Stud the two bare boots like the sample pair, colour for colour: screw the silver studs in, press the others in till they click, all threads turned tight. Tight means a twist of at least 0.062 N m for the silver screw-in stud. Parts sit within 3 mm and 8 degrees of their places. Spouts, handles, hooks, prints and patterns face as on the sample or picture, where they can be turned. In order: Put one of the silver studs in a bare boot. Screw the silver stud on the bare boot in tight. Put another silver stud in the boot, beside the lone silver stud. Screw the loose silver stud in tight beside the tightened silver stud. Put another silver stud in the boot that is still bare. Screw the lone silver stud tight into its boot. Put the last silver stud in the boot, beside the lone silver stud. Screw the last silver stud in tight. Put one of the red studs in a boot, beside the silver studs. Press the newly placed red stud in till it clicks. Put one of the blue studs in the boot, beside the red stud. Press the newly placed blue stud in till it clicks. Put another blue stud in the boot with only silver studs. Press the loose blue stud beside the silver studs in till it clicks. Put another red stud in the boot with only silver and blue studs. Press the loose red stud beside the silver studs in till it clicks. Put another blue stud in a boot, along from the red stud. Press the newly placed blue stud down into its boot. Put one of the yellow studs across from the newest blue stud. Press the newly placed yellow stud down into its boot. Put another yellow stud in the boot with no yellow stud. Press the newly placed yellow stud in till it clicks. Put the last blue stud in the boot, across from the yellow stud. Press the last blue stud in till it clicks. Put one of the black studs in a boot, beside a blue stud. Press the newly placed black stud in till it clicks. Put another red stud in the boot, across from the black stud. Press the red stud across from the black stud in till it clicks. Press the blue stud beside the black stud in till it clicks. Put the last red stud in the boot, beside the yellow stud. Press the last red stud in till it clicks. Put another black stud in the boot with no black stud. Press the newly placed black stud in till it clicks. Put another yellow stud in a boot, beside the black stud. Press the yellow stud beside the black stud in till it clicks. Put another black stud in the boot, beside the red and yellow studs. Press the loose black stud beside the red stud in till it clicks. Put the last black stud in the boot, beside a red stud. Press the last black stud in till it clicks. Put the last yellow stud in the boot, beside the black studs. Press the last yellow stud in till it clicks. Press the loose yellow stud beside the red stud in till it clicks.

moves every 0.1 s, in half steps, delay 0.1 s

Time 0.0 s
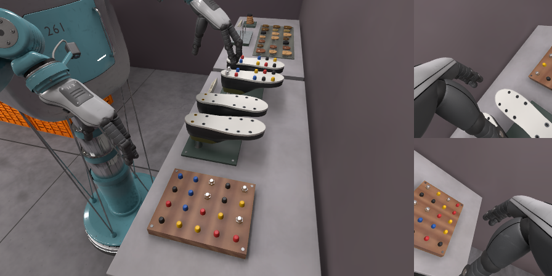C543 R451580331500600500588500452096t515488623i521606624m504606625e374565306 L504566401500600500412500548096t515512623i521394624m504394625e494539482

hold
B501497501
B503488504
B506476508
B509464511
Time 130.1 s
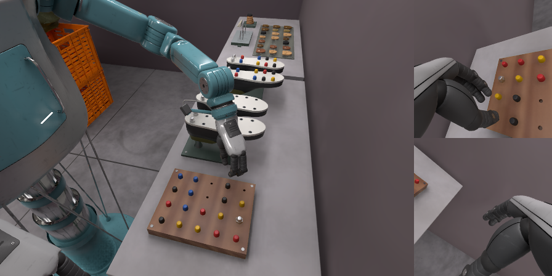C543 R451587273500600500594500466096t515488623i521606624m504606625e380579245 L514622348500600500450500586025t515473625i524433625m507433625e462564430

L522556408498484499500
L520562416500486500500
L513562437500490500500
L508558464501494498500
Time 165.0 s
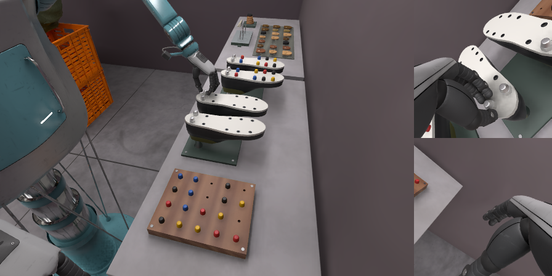C543 R451587273500600500594500466096t515488623i521606624m504606625e379580245 L497616440500600500406500534020t515471624i524436625m507436625e428521478

L501500498500474500500
L500500500500464500500
L500502500500434500500
L501500498500406500500
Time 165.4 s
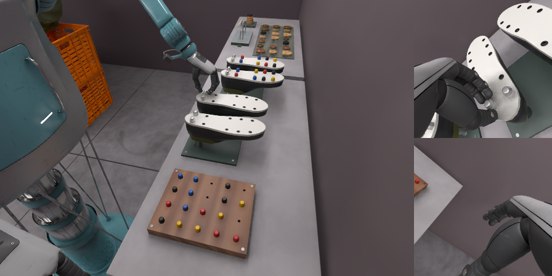C543 R451587273500600500594500466096t515488623i521606624m504606625e379580245 L497616440500600500401500512020t515471624i524436625m507436625e428522478

L501498498500390500500
L500500500500386500500
L500504500500394500500
L500508500502410501500
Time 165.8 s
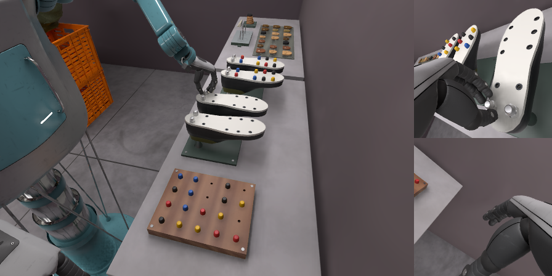C543 R451587273500600500594500466096t515488623i521606624m504606625e379580245 L497616439500600499427500432020t515471624i524436625m507436625e437534473

L498506499502446501500
hold
L498502499500496500500
hold
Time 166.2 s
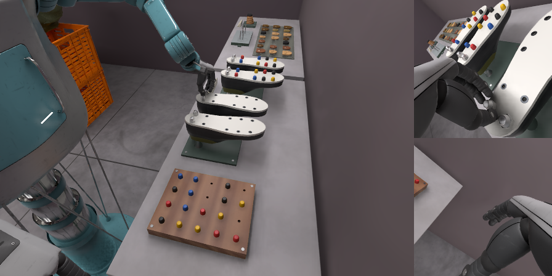C543 R451587273500600500594500466096t515488623i521606624m504606625e379580245 L497617439500600500445500417020t515471624i524436625m507436625e441538470

hold
L500500500t500495500i499504500m500505500
hold
Li500504500m500505500
Lt500501500i500505500m500501500
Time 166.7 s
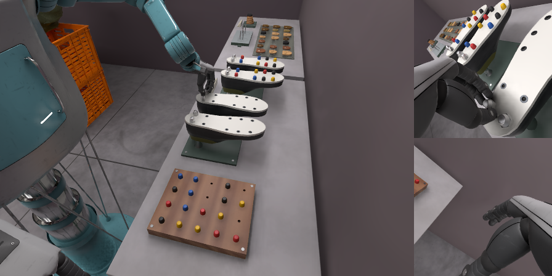C543 R451587273500600500594500466096t515488623i521606624m504606625e379580245 L497617439500600500445500416014t515468624i524439625m507439626e441538470

Lt501495498i500502499m500503498
Lt501488496i499504498m499506497
Lt501486496i499505498m499506497
hold
L502500501500518500500
L502500501500552500500i498506498
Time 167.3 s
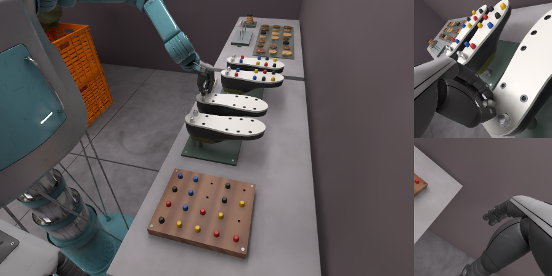C543 R451587273500600500594500466096t515488623i521606624m504606625e379580245 L497617439500600500444500417010t515465624i524440625m506442625e441538470

L501500503500584500500t502487496i498506498m500505498
L501500503500604500500t502485495i499507498m500506498
L500500500500614500500t502483494i499508497m500507497
L500500500500616500500t502482494i499509497
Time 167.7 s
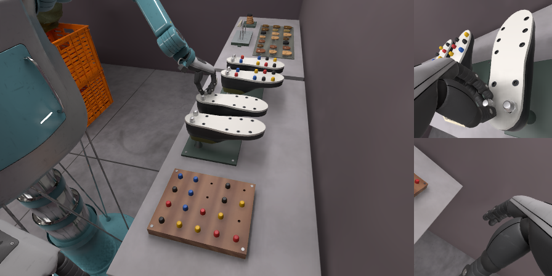C543 R451587273500600500594500466096t515488623i521606624m504606625e379580245 L497617439500600500406500465009t515465624i524440625m506442625e434530475

L500500500500596500500
L500500500498560499500
L501500498498534499500
L501500498500522500500t499489496i498506497m500504498
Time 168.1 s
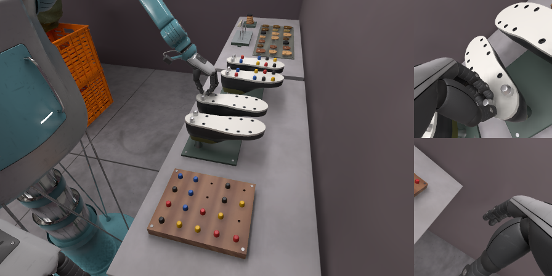C543 R451587273500600500594500466096t515488623i521606624m504606625e379580245 L496617440500600500403500523008t517465624i524440625m506442625e428522478

L501500498500520500500t499488496i498507498
L501500498500522500500t499486495i498508497m500505498
L499500497499522502500t498488496i499508498m500504499
L499500497499522502500t497489496i499507498m501503499
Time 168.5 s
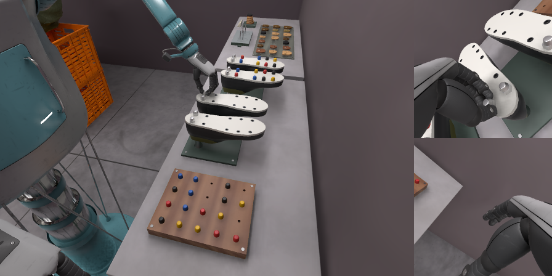C543 R451587273500600500594500466096t515488623i521606624m504606625e379580245 L497617440500600500407500538009t517465624i524439625m506443625e429521477

L499500497500522500500t497487495i499508497m501504498
L499502497500522500500t498485495i498509497m500505498
L499500497500522500500t497483493i498510496m500506497
L499500497500524500500t497483494
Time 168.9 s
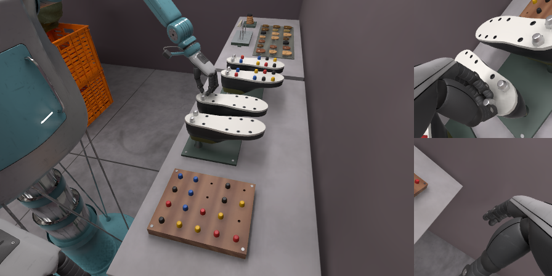C543 R451587273500600500594500466096t515488623i521606624m504606625e379580245 L497617440500600500414500551008t518465624i524440625m506443625e430520477

L499500497500528500500t496484494
L499500497500530500500m500505498
L499500497500530500500
L499500497500530500500
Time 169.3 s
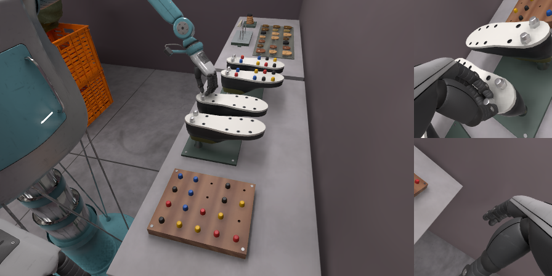C543 R451587273500600500594500466096t515488623i521606624m504606625e379580245 L497617440500600500425500566007t519464624i524440625m506444624e430522477

L498500495500530500500t492484494m501503498
L498500495500530500500
L498500495499532502500
L497500496499548502500t489484493
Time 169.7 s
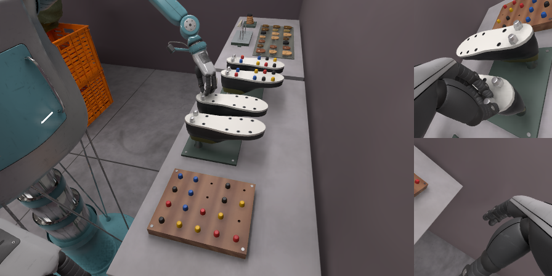C543 R451587273500600500594500466096t515488623i521606624m504606625e379580245 L497617440500600500440500580007t522464624i524439625m506445624e431524477

L496500495500570500500
L496500495500560500500t486485494m501501500
L494500494499532502500
Li498513496m500498501
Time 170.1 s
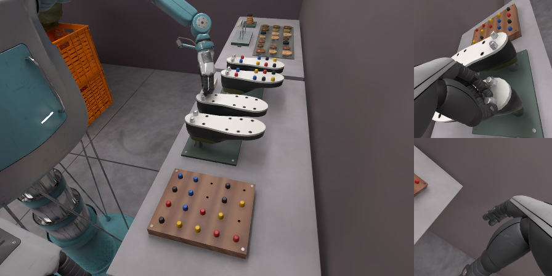C543 R451587273500600500594500466096t515488623i521606624m504606625e379580245 L498617440501600500474500597006t515463623i524438625m506447623e435532474

hold
hold
L494502494501534503500
L494502494502570501500
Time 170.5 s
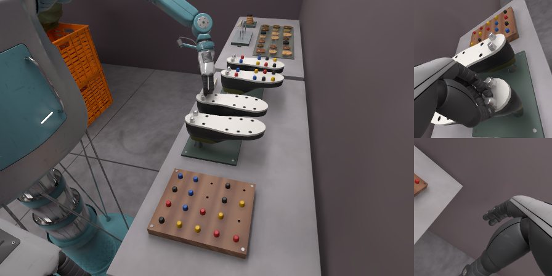C543 R451587273500600500594500466096t515488623i521606624m504606625e379580245 L498617440501600500477500597006t513463623i523438625m506447623e435532474

L495502497502596501500
L495504497501606503500
L495504502503610504500t503488496i498513495m501501500
L495504504504610502500t510489496i499508497m500506497
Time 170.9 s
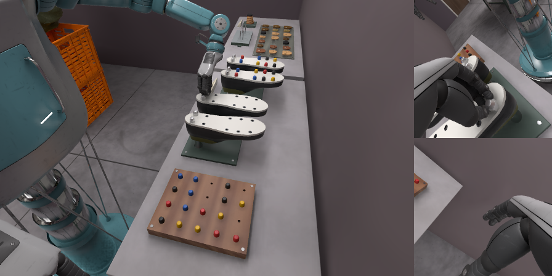C543 R451587273500600500594500466096t515488623i521606624m504606625e379580245 L498617438501600498552501585000t507456621i523443624m506446624e448545463

L496504507504602500500t510490497
L495506509504586500500t508493498i499506498m500503498
L494506511506552501500t506495499i499506499m500502500
Lt505499500i500504499m500500501
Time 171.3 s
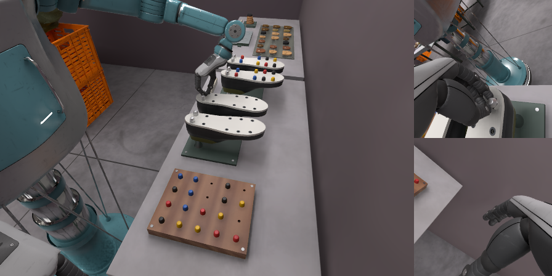C543 R451587273500600500594500466096t515488623i521606624m504606625e379580245 L497616438501600497590500544000t511458622i523441625m506447623e455548455

Lt504501501i500503500
L497506514i500503499
L497506514504500502500m500500499
hold
hold
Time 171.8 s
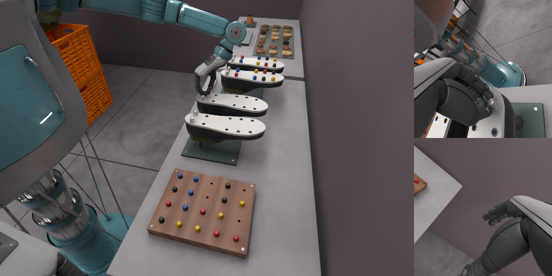C543 R451587273500600500594500466096t515488623i521606624m504606625e379580245 L497616438500600498591500541001t511460623i524441625m506446624e456548454

Li500503499m500499500
Lt504504501i500499500m500495501
Lt504509502i500496500m500492501
Lt504510502i500496500m500491501
Lt505509502i500497500
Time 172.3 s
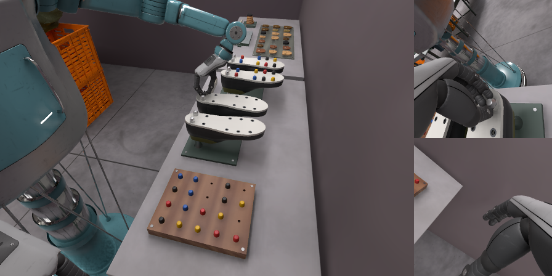C543 R451587273500600500594500466096t515488623i521606624m504606625e379580245 L497617438500600498591501541011t511465623i524438625m506440625e456548454

Lt505506501
hold
Lt502503500
L502498501502480501500t501501500
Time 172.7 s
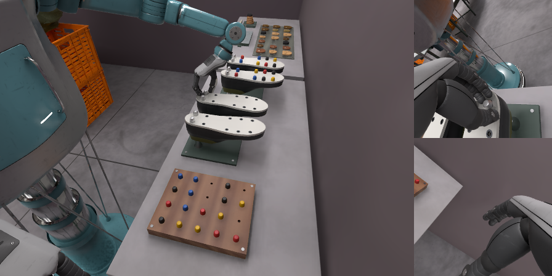C543 R451587273500600500594500466096t515488623i521606624m504606625e379580245 L497617439500600499591500541021t516472625i524436625m506436625e456549454

L500494500500446500500
L499494502501416498500t499498500e461480547
L498496504500396500500t498498500
L499498502500384500500
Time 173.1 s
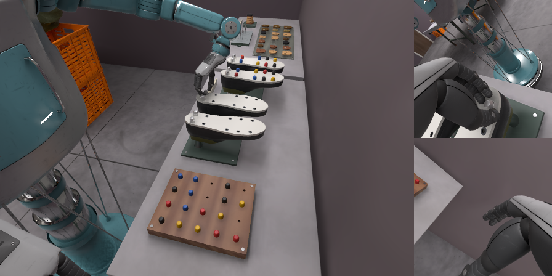C543 R451587273500600500594500466096t515488623i521606624m504606625e379579245 L496616440500600501558500582021t516472625i524436625m507435625e448545463

L505500496498380499500t499499500m499502500
L505504496498380499500
L503502499500382500500
L497498501500394500500
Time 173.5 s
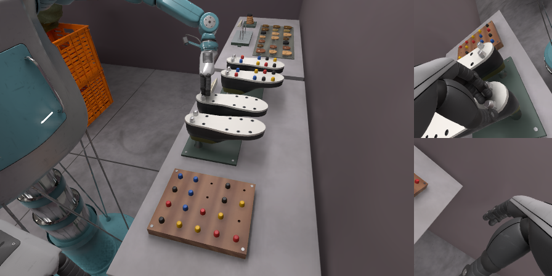C543 R451587273500600500594500466096t515488623i521606624m504606625e379579245 L497616439500600501486499599020t515471625i524436625m506436625e438536472

L497498501498418499500m500499500
L500500500498438499500
L500502500500446500500
L499500502500450500500
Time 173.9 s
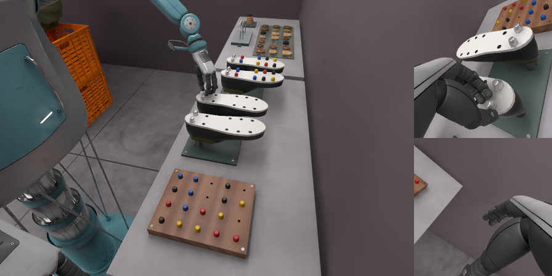C543 R451587273500600500594500466096t515488623i521606624m504606625e379579245 L497616440499600500435499576020t515471625i524436625m506436625e431523476

L500500500501464498500
L501500498500476500500
L501502498500480500500e504488497
L499502497498482499500
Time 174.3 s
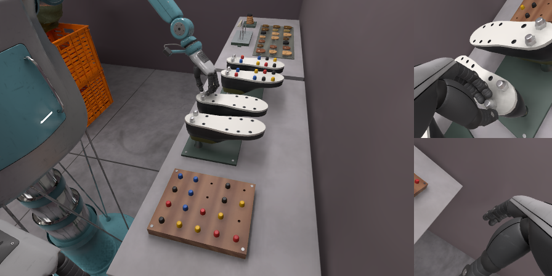C543 R451587273500600500594500466096t515488623i521606624m504606625e379579245 L497616440500600501418499558020t515471625i524436625m506436625e432518476

L496502498497484501500
L498502499499484502500e496498503
L502502501500482500500
L502502501501480498500
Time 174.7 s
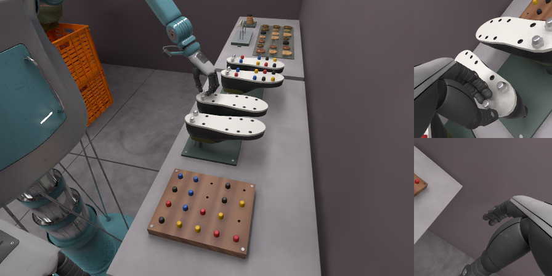C543 R451587273500600500594500466096t515488623i521606624m504606625e379579245 L496617440499600500411500546020t515471625i524436625m506436625e431518476

L500502500500482500500
L502502501500484500500
L500502500500490500500
hold
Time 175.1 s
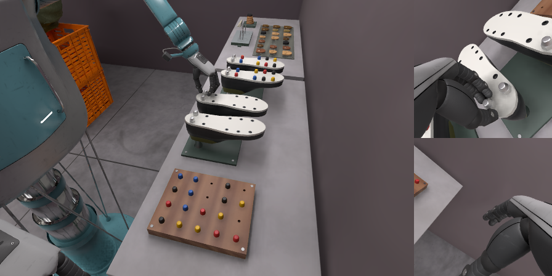C543 R451587273500600500594500466096t515488623i521606624m504606625e379579245 L497617440500600500407500536020t515471625i524436625m506436625e430520477

hold
Lt500498499
Lt500494500i500505500m500505500
hold
Li500505500m500505500
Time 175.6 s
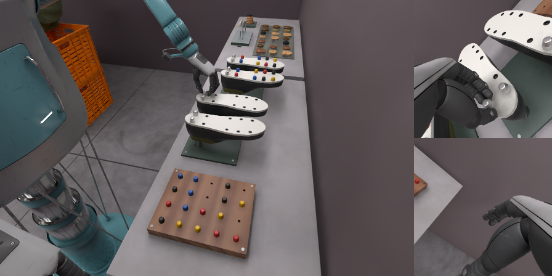C543 R451587273500600500594500466096t515488623i521606624m504606625e379579245 L496617439500600500407500536015t515468625i524438626m506438625e429520477

Lt500499500i500501500m500501500
Lt501491497i499504498m500504498
L500502500t502484494i499507497m500507496
Lt502480492i498510496m499510495
Lm499509496
L500500500500504500500i498509497
L502500501500510500500m500509496
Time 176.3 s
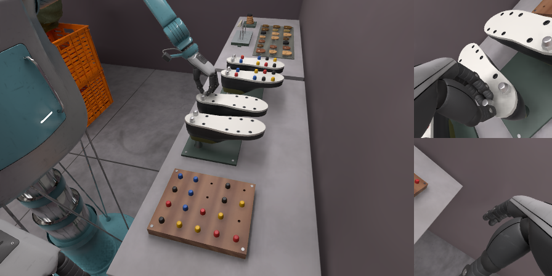C543 R451587273500600500594500466096t515488623i521606624m504606625e379579245 L496617439500600500407500536009t515464624i524441625m506440625e429520477

L502500501500514500500
L500500500500516500500
L501500498500516500500
L498500499500518500500
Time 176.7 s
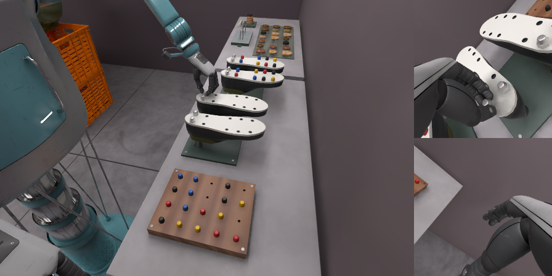C543 R451587273500600500594500466096t515488623i521606624m504606625e379579245 L496617440500600500410500544009t516464624i524440625m506440625e430519477

L501500498500518500500
Re502500501 L503500504503518499500t499483494e504500497
L501500503500522500500
L502500501500526500500
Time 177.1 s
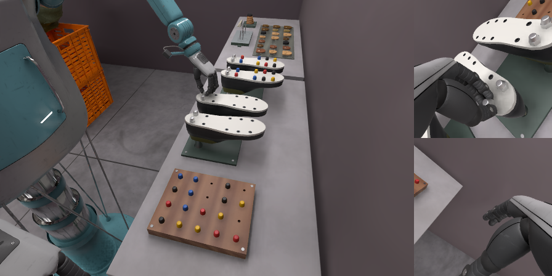C543 R451587273500600500594500466096t515488623i521606624m504606625e379579245 L497617440500600501416499554009t517464624i524440625m506441625e433517475

L501500498500528500500
L501500498500526500500
L501500498500526500500t496483493m500507497
L501500498500542500500
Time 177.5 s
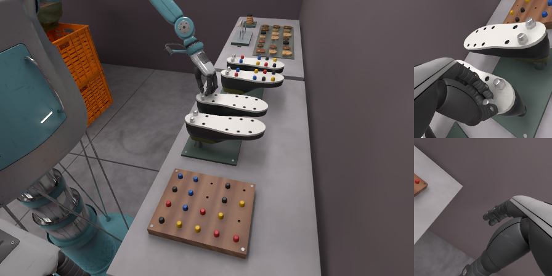C543 R451587273500600500594500466096t515488623i521606624m504606625e379580245 L497617440500600500427500569008t519464624i523440625m506441624e431522477

L501500498500560500500t494483493
L501500498498568499500
L501500498500564500500
L500498500500544500500t489483493m500505498
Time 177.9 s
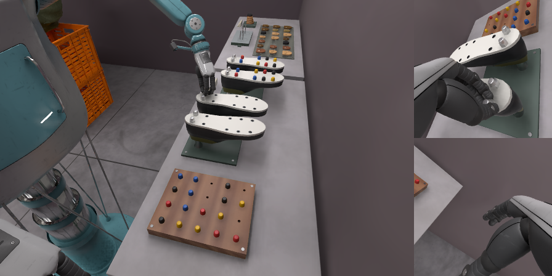C543 R451587273500600500594500466096t515488623i521606624m504606625e379580245 L497617440500600500462500593007t522464624i523440625m506443624e434530475

hold
Lt486483493
L498500499
hold
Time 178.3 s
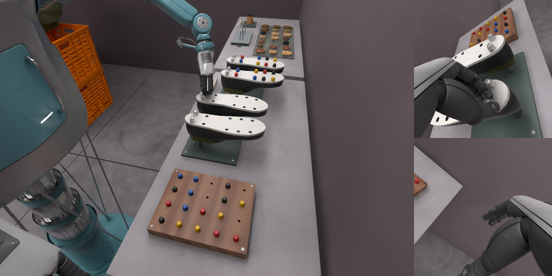C543 R451587273500600500594500466096t515488623i521606624m504606625e379580245 L497617440500600500475500597006t524463623i523440625m506443624e435532474

Lt494490497i499507498m500503499
Lt498498500i500502500m500501500
Lt500501500i500499500m500499500
Lt499501500i500498500m500498500
Lt499502500i500498500m500497500
Lt499503500i500497500m500496500
Lt499504500i500497500m500495500
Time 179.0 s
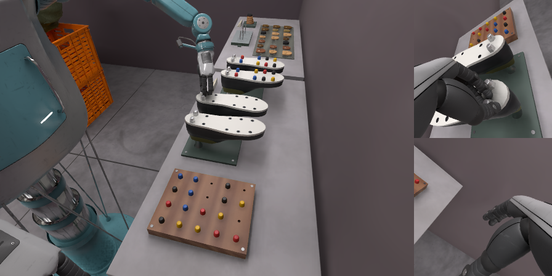C543 R451587273500600500594500466096t515488623i521606624m504606625e379580245 L497617440500600500475500597011t525465624i524437626m505442624e435532474

Lm500496500
hold
Lm501500500
L500496500m500501500
L501484498
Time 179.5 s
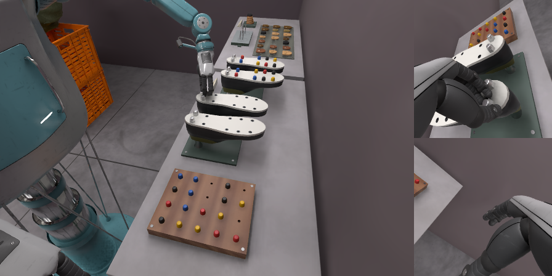C543 R451587273500600500594500466096t515488623i521606624m504606625e379580245 L497617440500600500475500597017t524468624i523436625m505437624e435532474

L500470496t499500500m500499500
L496458482t495502501m500498501
L489458460t494502501m501497501
L481468429500496500500t494502501
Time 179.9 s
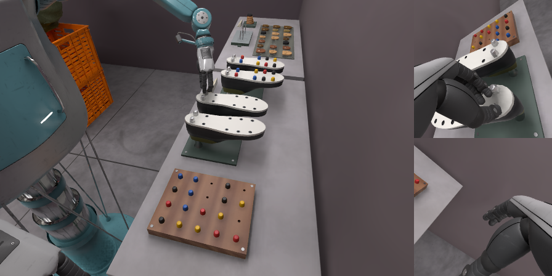C543 R451587273500600500594500466096t515488623i521606624m504606625e379580245 L496612438500600500475500597018t522469624i524435626m506437624e434529475

L476480405500492500500t496501500
L472492395500488500500t497501500
L472500392500486500500
L470508391499486502500
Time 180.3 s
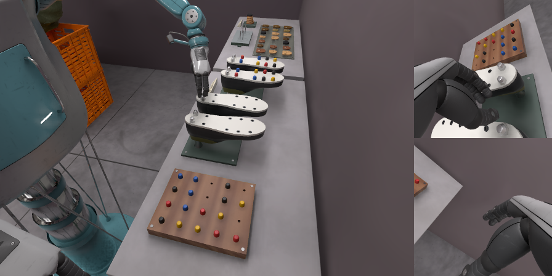C543 R451587273500600500594500466096t515488623i521606624m504606625e379580245 L492607420500600501470499596021t516471625i524435626m506435625e433526476

L470512391497484501500
L472516392498484499500
L472520395500482500500
L472526395500482500500
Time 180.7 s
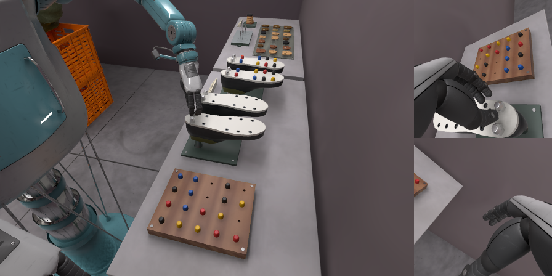C543 R451587273500600500594500466096t515488623i521606624m504606625e379580245 L485610394500600500459500591022t515471625i524435626m506435625e439540471

L474530396500482500500
L475532398498482499500e528590440
L475536398498482499500
L474540400501482498500
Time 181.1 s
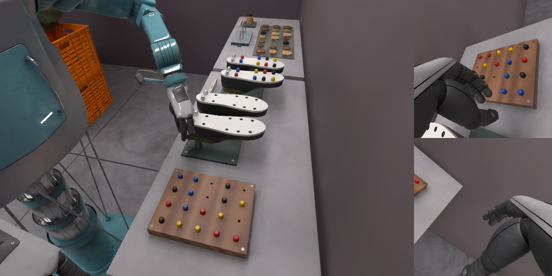C543 R451587273500600500594500466096t515488623i521606624m504606625e379580245 L480615375499600500449500586022t515471625i524435626m506435625e443554463

L473546402501484498500
L474550404500486500500
L475556407500486500500
L477560415501488498500
